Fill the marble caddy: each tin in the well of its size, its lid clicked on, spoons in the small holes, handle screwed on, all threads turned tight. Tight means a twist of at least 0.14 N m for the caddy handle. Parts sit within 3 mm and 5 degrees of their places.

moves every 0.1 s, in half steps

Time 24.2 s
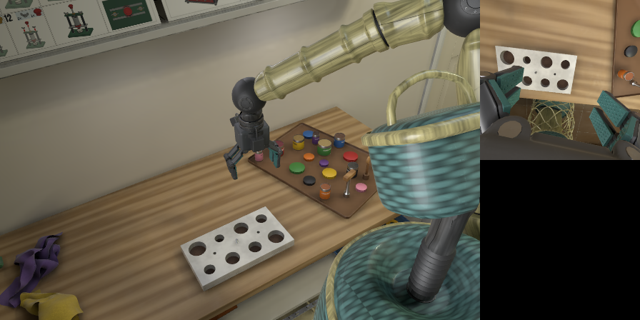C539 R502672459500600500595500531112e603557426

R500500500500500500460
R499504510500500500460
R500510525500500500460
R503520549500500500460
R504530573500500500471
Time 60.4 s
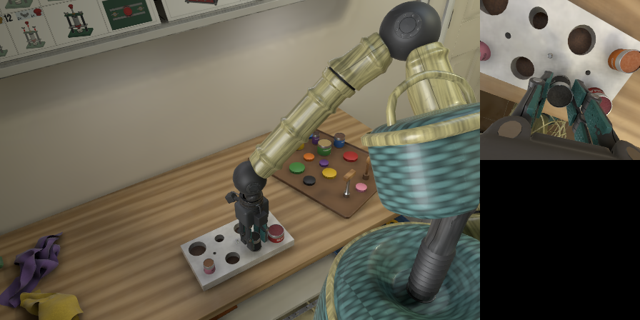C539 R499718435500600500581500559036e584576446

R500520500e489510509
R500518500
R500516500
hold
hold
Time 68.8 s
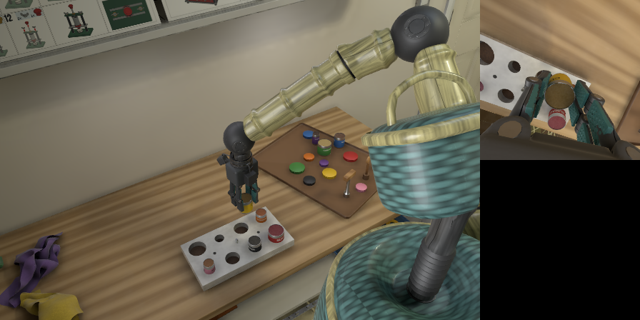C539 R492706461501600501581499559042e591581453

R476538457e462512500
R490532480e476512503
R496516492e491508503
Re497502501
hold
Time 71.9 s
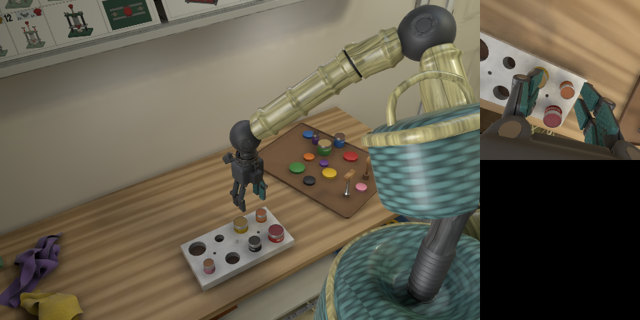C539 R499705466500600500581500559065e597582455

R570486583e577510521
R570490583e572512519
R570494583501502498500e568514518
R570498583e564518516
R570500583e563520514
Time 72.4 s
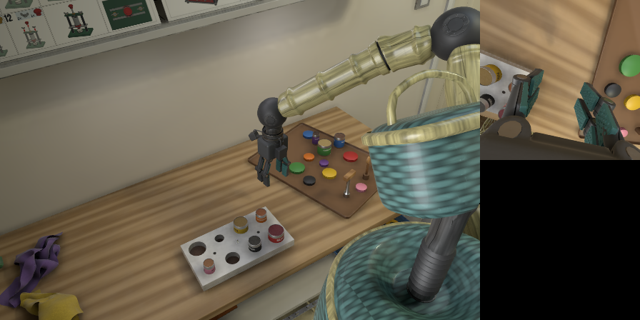C539 R519703489500600500582500558065e618586461

R570502583501502498500e559522513
R570502583e557522512
R570504583503502499500e553522513
R570506583e551524512
R570508581500502500500e547526511
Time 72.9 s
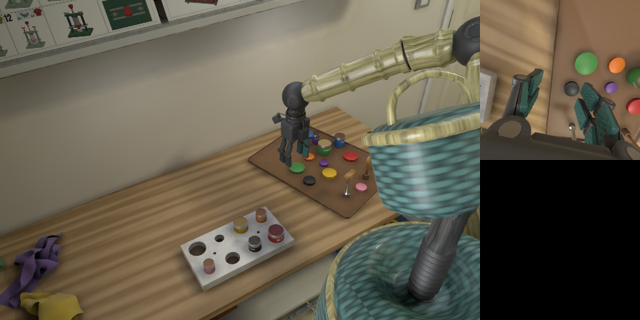C539 R538705513500600500583500556065e634593465

R570510583500502500500e543528512
R567512585e538530512
R568512583503502499500e534532513
R570514581e532532512
R569516581e527532513
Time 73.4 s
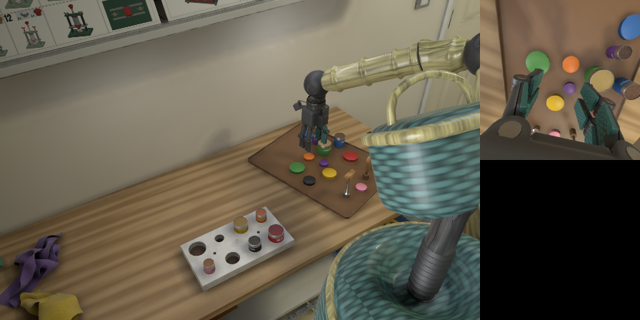C539 R558708536500600500583500555065e645602468

R565520578e523534514
R559522571501502498500e517534514
R542520551
R524518531
R509510511
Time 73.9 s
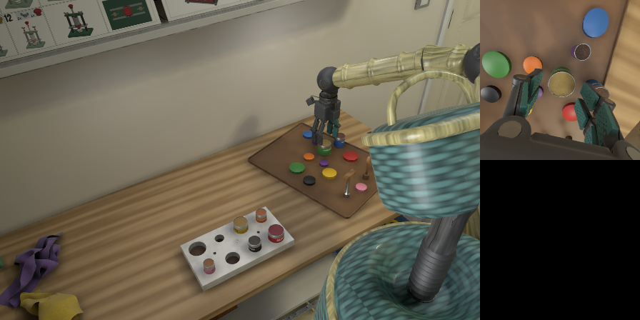C539 R570714550501600499584500555065e649610472

R501502503502500501500
hold
hold
R498512499
R499526502
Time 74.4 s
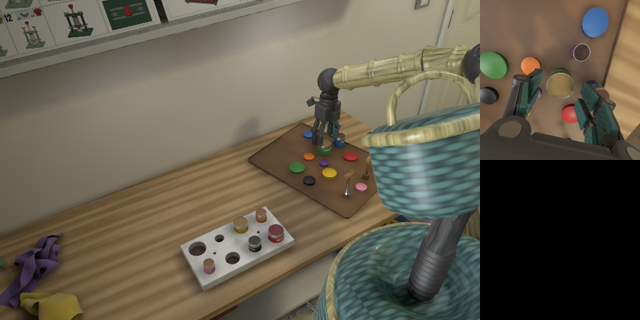C539 R571716550500600500584500554065e649611472

R499538502
R499540502
R498530499
R501518498e502512507
R501508498
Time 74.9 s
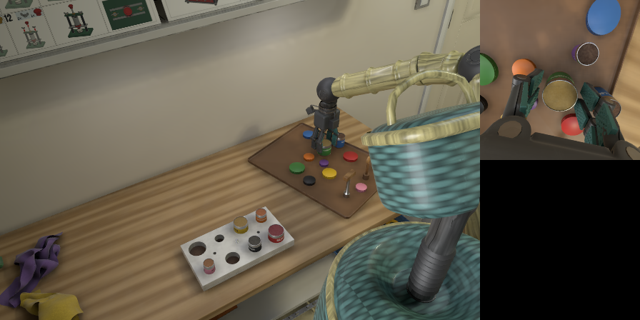C539 R571724551500600500584500554065e648614474

R500502500
hold
R498498499500500500476
hold
hold
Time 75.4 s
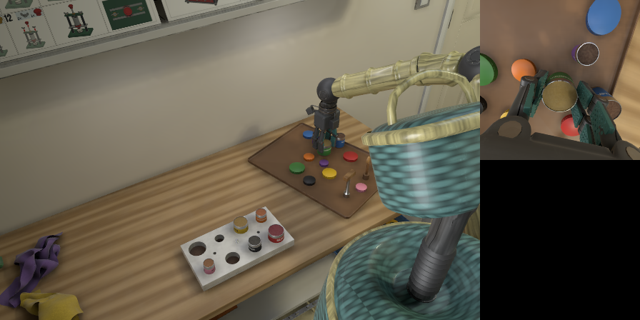C539 R571724551500600500584500554050e648615474

hold
hold
hold
R499480497
R496460494
R478448478
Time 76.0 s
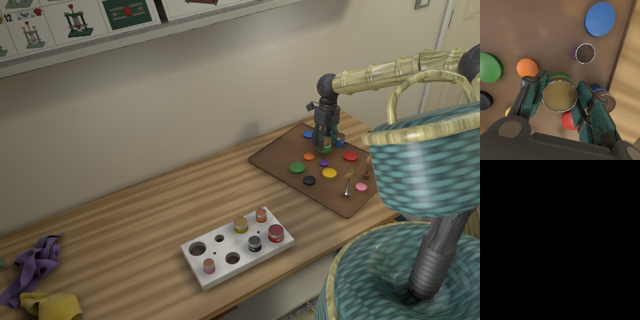C539 R570718550500600500584500554050e648612473

R455448456e490466484
R437456440e482464484
R430466429e473464485
R427474426e466464487
R425478426e464466488
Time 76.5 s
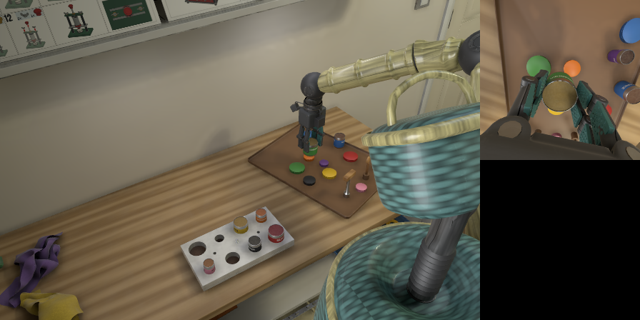C539 R552709532500600501584499554050e642602469

R425482426e459470489
R426486424e457472490
R426488424e454474492
R423488425e451476490
R423492425e447478489
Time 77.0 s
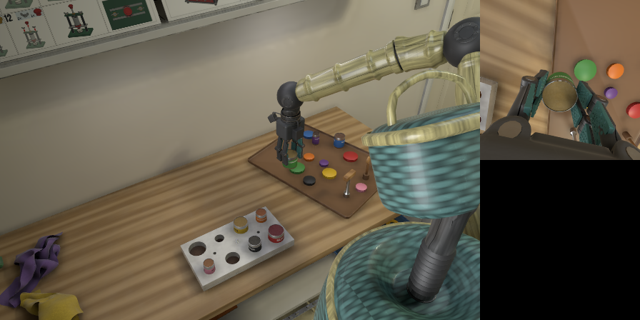C539 R531705511500600501584499554050e630594466

R426494424e444478490
R426494424e442478490
R426494424e439480487
R424496423e437484486
R423496425e435486486
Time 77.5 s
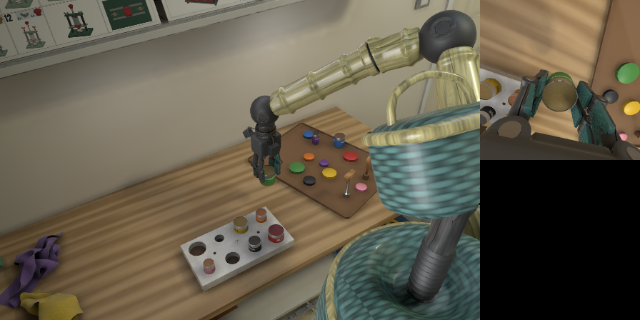C539 R510704490501600501584499554050e613588462

R425498426e433488485
R426500424e432488482
R426502424e430490482
R426502424e429494479
R425504426e427496479
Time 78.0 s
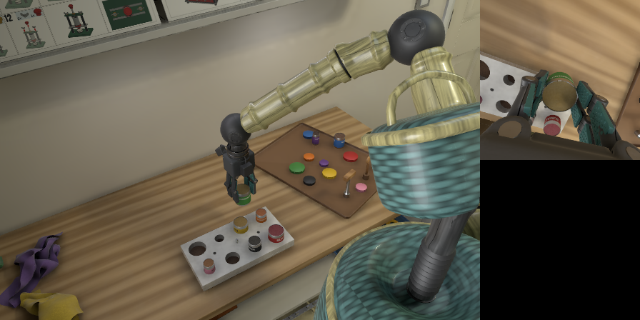C539 R489704469501600501584499554050e593584457

R425504426e426498476
R423506425e426500474
R426508424e424504474
R426510424e425506472
R427514426e424508469
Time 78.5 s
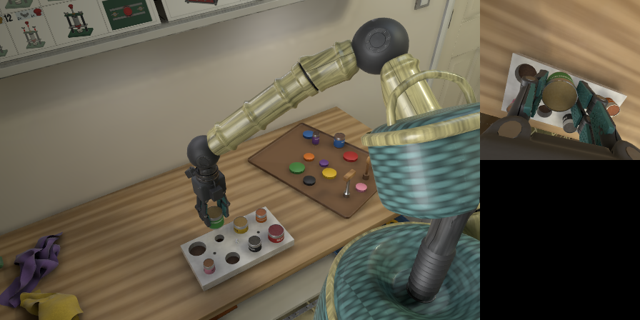C539 R468707449501600501584499554050e571584449

R430520429e427512472
R438524438
R457524457
R476522476
R492512491
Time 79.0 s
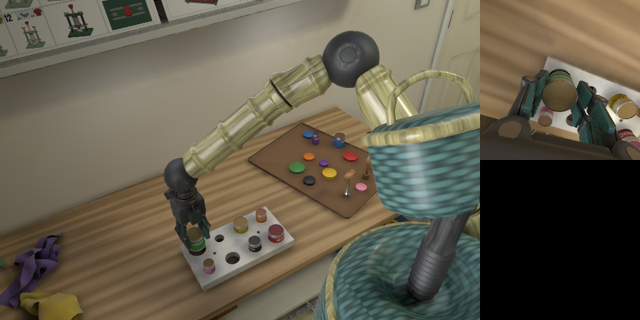C539 R456713436500600501584499554050e555588442

hold
R500498500
hold
R500502500
R500510500
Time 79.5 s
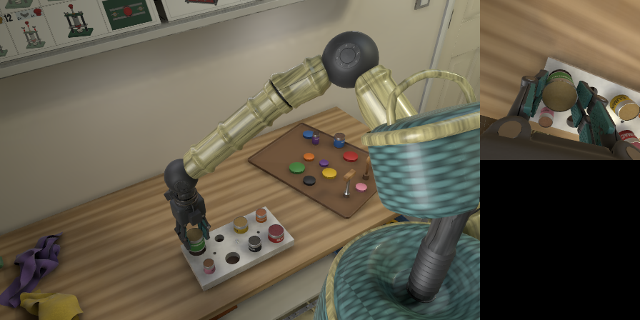C539 R456714436500600501584500554050e555588442

R500516500
R500520500
R500522500
R500524500
R500522500e493516508
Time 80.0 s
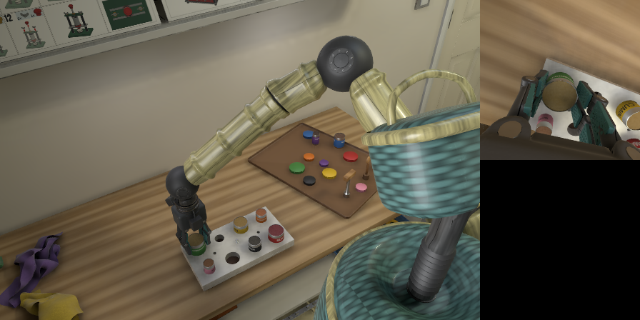C539 R455720436500600501584499554050e552590443

R500518500e497514510
R500512500e496508505
R500506500e496504501
Re498502499
hold
hold
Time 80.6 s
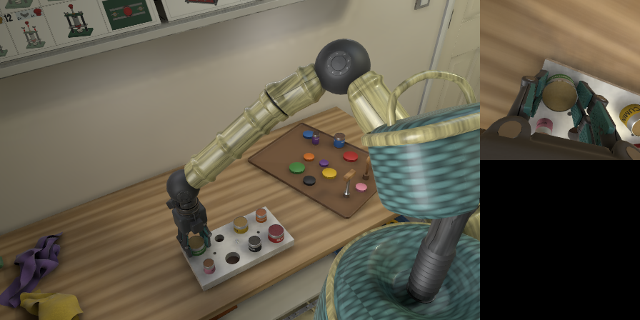C539 R455722437500600501584500554050e552592444

R500502500500500500514
hold
hold
hold
R501496498
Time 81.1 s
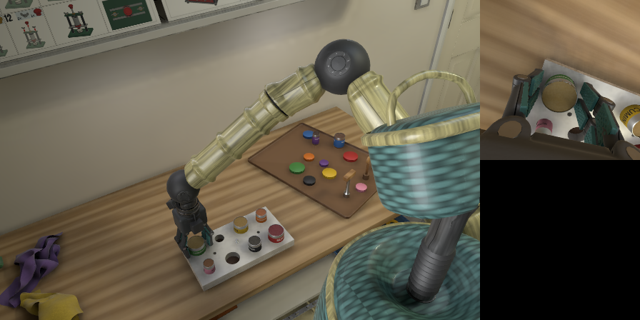C539 R455722437500600501584500554064e551593444

R501480498
R502460501
R508444509
R517438520500500500480
R537448543e557480520
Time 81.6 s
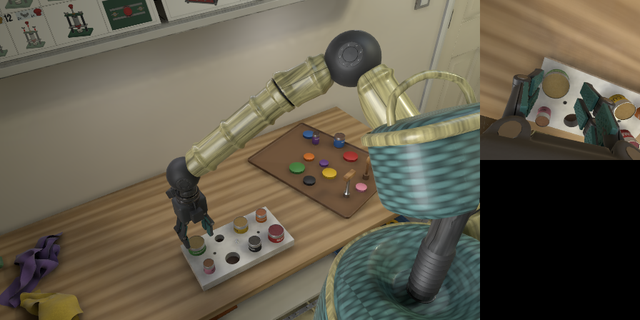C539 R457711439500600501584500554062e558587443

R554460566e571488533
R565474578e573494536
R567482580e571496533
R566488582e569500533
R566492582e568504530
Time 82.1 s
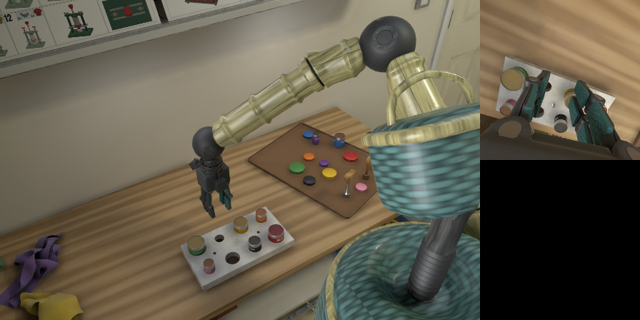C539 R474704459500600500584500554044e578585452

R568494583e567506528
R569494581e567508528
R569496581e565510525
R569500581e562512524
R568500583e560514523
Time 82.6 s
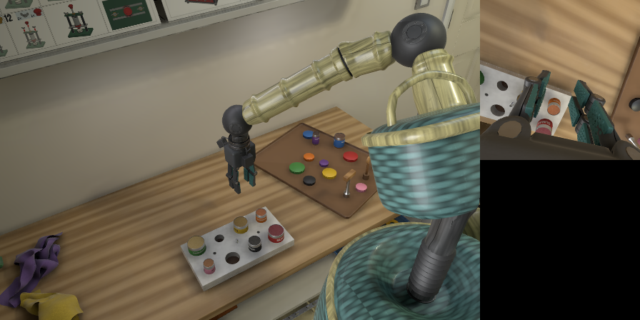C539 R494703482500600500584500554044e597588460

R566500582e558514521
R567502580e555518520
R568502583e555520518
R568502583e553520517
R569504581e549522518
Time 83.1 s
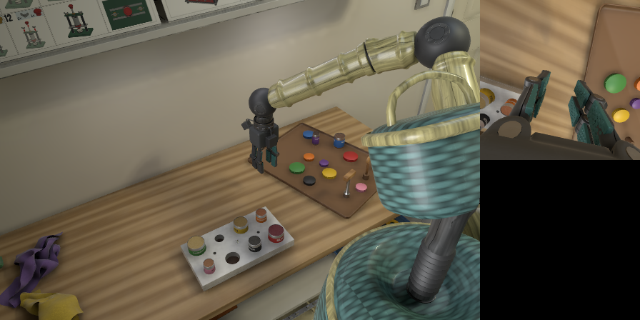C539 R513704505500600500584500554044e614593466

R567504580e547522517
R566506582e543524516
R568508583e542526513
R569508581e540528513
R569508581e536528514
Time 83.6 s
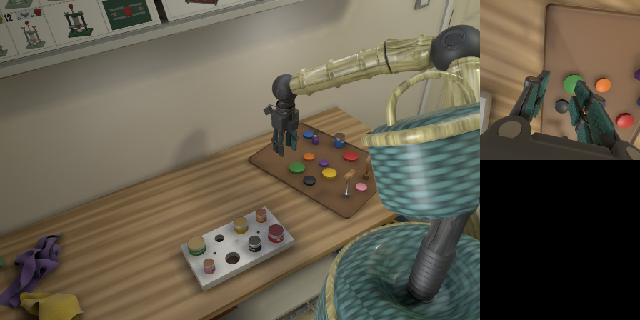C539 R532705528500600500584500555044e627600470

R566508582e533528515
R566508582e529530516
R567510580e527532515
R567514580e523534514
R567514580e518536516
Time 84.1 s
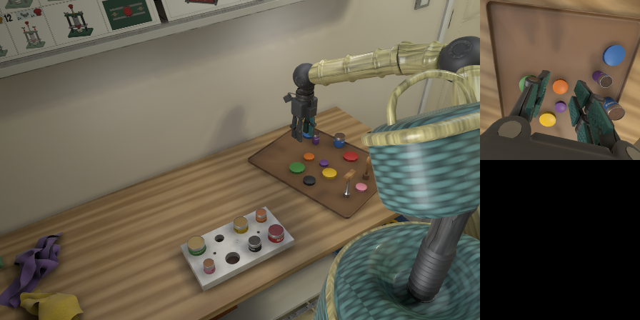C539 R551708550500600500584500555044e635609475

R563516577e514536515
R558516569e510532514
R541518549e505526512
R524514531e501518509
R509508511
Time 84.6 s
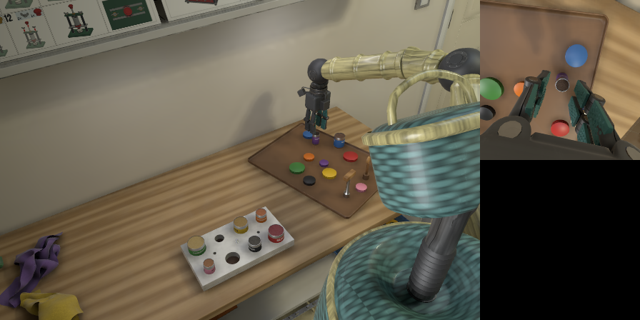C539 R564713566500600499584500555044e637618478

R501500503
hold
hold
R499512497
R499526497
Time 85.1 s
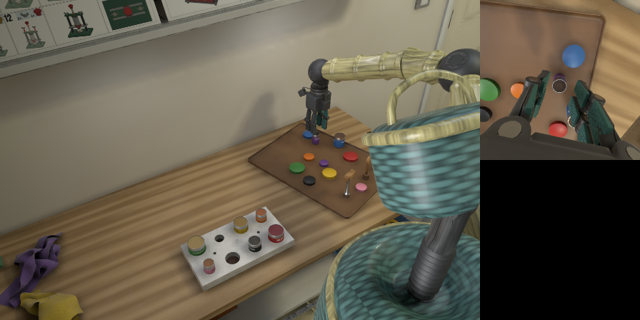C539 R565714567500600500584500555044e637618479

R499538497
R500542500
R500532500
R500518500
R499508497
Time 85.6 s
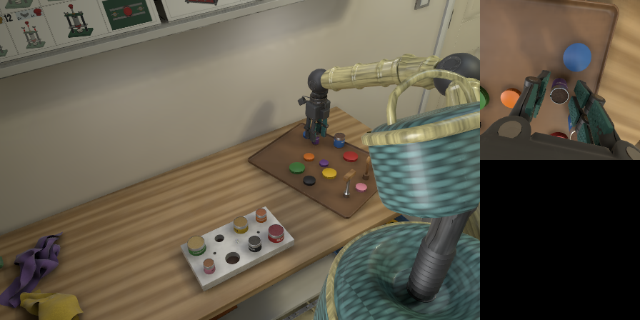C539 R565723567500600500584500555044e636622480

hold
hold
R500498500500500500472
hold
hold
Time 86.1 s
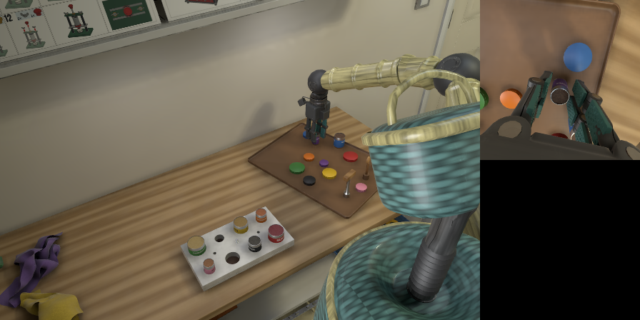C539 R565724567500600500584500555028e636622480

hold
hold
hold
R499480497e505496497
R496458492e507484492
R479444472e502466486
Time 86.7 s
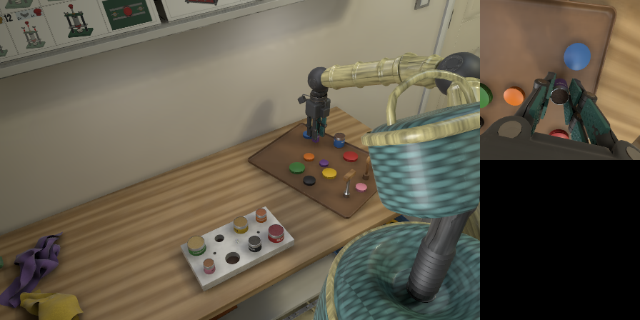C539 R565719566500600500584500554026e637620479

R460442449e497456482
R445452430e494452479
R438462419e490454480
R435470416e483458480
R435476414498500499500e481462481
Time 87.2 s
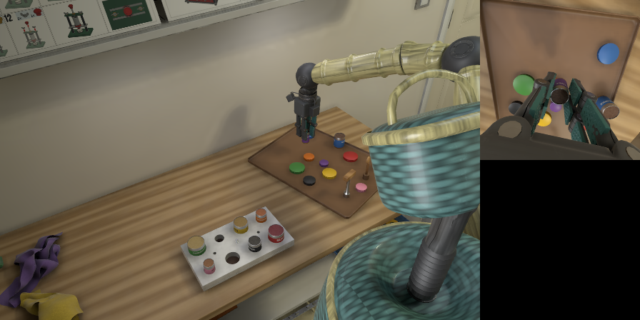C539 R550707547500600501584499554026e635607473

R436480412e478464483
R433482413e474464483
R433486413e469468484
R433486413e468468483
R434488412e463470484
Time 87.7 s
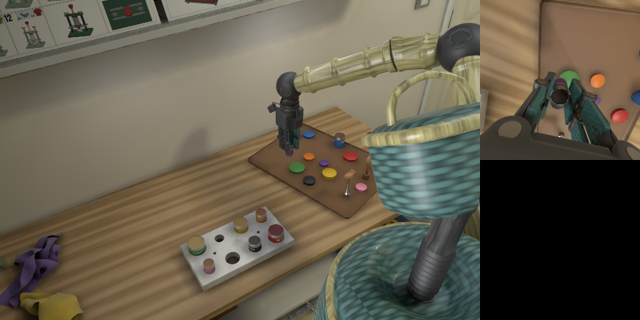C539 R532703524501600501584499554026e627597468

R434490412e461472483
R433494413e457474484
R433494413e453474483
R434494412e451476482
R434496412e449478483
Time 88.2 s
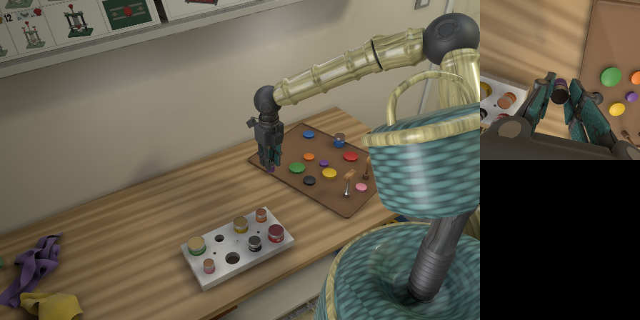C539 R513701499501600501584499554026e614589463

R433498413e445480482
R433500413e441482481
R433502413e440484479
R434504412e438486478
R434508412e436490477
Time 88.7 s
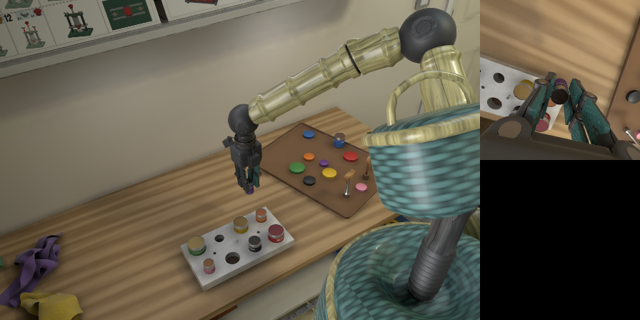C539 R495701475501600501584499554026e597584457

R433510413e432492476
R435516414e430494475
R437520415e428498475
R442528420
R449534431
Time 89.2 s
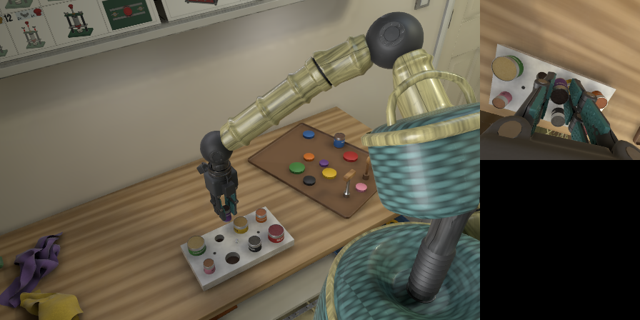C539 R477707452501600501584499554026e577583450

R464536455
R482530477
R496516494
R501506498
hold
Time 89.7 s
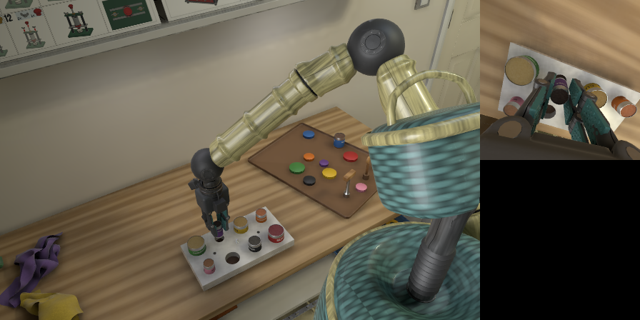C539 R472713445500600500584499554026e569584447

R500500500
hold
hold
hold
R502500501
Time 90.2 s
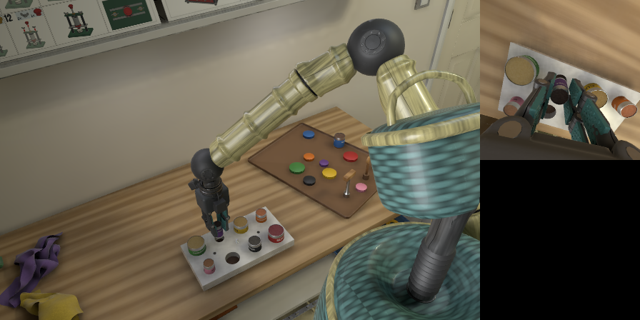C539 R472713445500600500584499554026e569584447

hold
hold
hold
R498508499e499510508
R498518499e494514511
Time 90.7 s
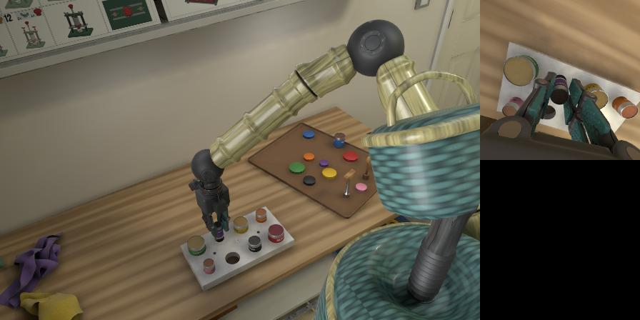C539 R472714445500600500584499554026e569585448

R499522502e490510505
R500522500
R501522498
R500520500
R500518500
